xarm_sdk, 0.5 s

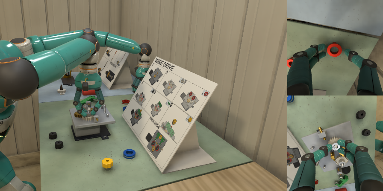R 463 15 97, -2 0 -100, -97 -25 2, 12, tips 0 -15 145, 12 14 147, -12 13 147. L 600 494 21, -1 0 -100, 79 61 -1, 48, tips 0 33 146, 12 -32 147, -12 -32 147. Base. Camera 740 -747 444, -10 94 -33, 99 12 4
right.set_servo_cartesian([463.2, 14.6, 96.7, 178.7, 0.1, -75.4])
right.set_gripper_position(80)
right.move_thumb(0.0, -15.5, 145.4)
right.move_index(11.5, 13.7, 146.7)
right.move_middle(-11.5, 13.3, 146.7)
left.set_servo_cartesian([600.3, 494.0, 21.4, -179.7, -0.5, 127.4])
left.set_gripper_position(320)
left.move_thumb(0.0, 32.9, 145.6)
left.move_index(11.5, -31.7, 146.8)
left.move_middle(-11.5, -31.7, 146.7)
base.move(0.0, 0.0, 0.0)

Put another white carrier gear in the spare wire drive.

right.set_servo_cartesian([463.6, 6.7, 118.6, 178.6, -0.2, -76.3])
right.set_gripper_position(155)
right.move_thumb(0.0, -22.3, 145.6)
right.move_index(11.5, 20.6, 147.0)
right.move_middle(-11.5, 20.7, 147.1)
left.set_servo_cartesian([600.3, 494.0, 17.7, -179.7, -0.5, 127.4])
left.set_gripper_position(194)
left.move_thumb(0.0, 23.0, 145.7)
left.move_index(11.5, -21.9, 146.8)
left.move_middle(-11.5, -21.9, 146.7)
base.move(0.0, -0.2, 0.0)
